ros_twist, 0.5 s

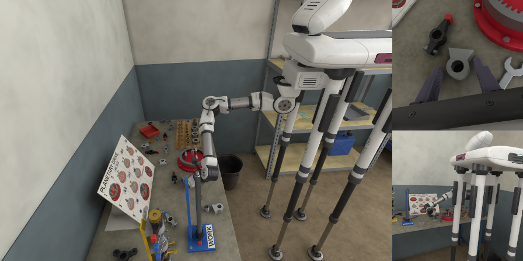R 720 201 24, 54 -46 -70, -64 -77 0, 52. Base. Camera 590 980 845, 8 -84 -54, -100 -7 -3

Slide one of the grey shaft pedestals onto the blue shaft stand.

twist: {linear: {x: 0.000, y: 0.000, z: -0.010}, angular: {x: 0.00, y: 0.00, z: 0.00}}
gripper: {position: 0.025}
cmd_vel: {linear: {x: 0.000, y: 0.000}, angular: {z: 0.000}}
